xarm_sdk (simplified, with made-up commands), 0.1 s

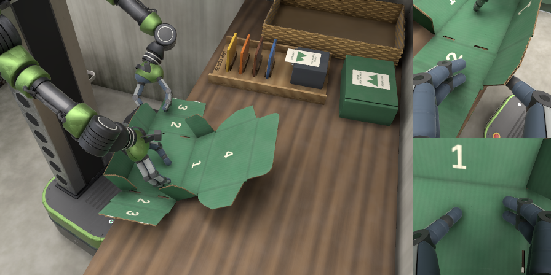R 490 -127 844, 56 20 -81, 48 -87 12, 58, tips 0 -38 146, 12 37 146, -12 37 146. L 321 50 854, 58 -58 -58, -76 -64 -12, 46, tips 0 32 145, 12 -31 147, -12 -31 147. Base. Camera 933 -601 1687, -36 56 -74, 84 54 0
right.set_servo_cartesian([490.3, -126.9, 844.2, 171.3, -35.5, 34.1])
right.set_gripper_position(390)
right.move_thumb(0.0, -37.9, 145.6)
right.move_index(11.5, 37.1, 146.2)
right.move_middle(-11.5, 37.2, 146.2)
left.set_servo_cartesian([321.3, 49.7, 854.4, -168.3, -54.0, -59.6])
left.set_gripper_position(311)
left.move_thumb(0.0, 32.3, 145.4)
left.move_index(11.5, -30.9, 147.0)
left.move_middle(-11.5, -31.1, 146.9)
base.move(0.0, 0.0, 0.0)

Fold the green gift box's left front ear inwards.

right.set_servo_cartesian([486.0, -125.0, 831.4, 169.9, -34.2, 35.1])
right.set_gripper_position(512)
right.move_thumb(0.0, -55.6, 146.1)
right.move_index(11.5, 37.4, 146.3)
right.move_middle(-11.5, 37.1, 146.3)
left.set_servo_cartesian([353.5, 51.5, 862.9, -173.7, -53.1, -55.2])
left.set_gripper_position(308)
left.move_thumb(0.0, 32.0, 145.4)
left.move_middle(-11.5, -30.7, 147.2)
base.move(0.0, 0.1, 0.0)
